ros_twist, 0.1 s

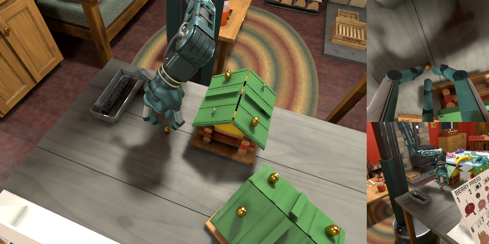R 446 -149 59, 0 0 -100, -22 98 0, 24, tips 0 -20 152, 18 10 152, -18 10 152. Base. Camera 818 -150 590, -56 8 -82, 10 99 2

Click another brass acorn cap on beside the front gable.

twist: {linear: {x: 0.004, y: 0.001, z: -0.090}, angular: {x: 0.00, y: 0.00, z: 0.00}}
gripper: {position: 0.025}
thumb: {thumb_x: 0.000, thumb_y: 0.000, thumb_z: 0.000}
index: {index_x: 0.000, index_y: 0.000, index_z: 0.000}
middle: {middle_x: 0.000, middle_y: 0.000, middle_z: 0.000}
cmd_vel: {linear: {x: 0.000, y: 0.000}, angular: {z: 0.00}}
